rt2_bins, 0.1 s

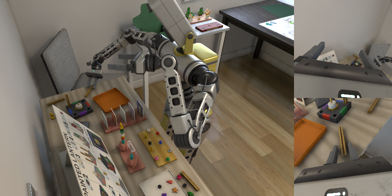R 444 -468 18, 53 62 -57, 76 -65 0, 32. L 426 98 514, 78 -62 -7, -62 -76 -19, 110. Base. Camera 678 885 1003, -34 -69 -64, -89 45 -1

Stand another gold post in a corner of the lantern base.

0 128 128 128 128 128 128 182 128 128 128 128 128 128 0 128 128 128
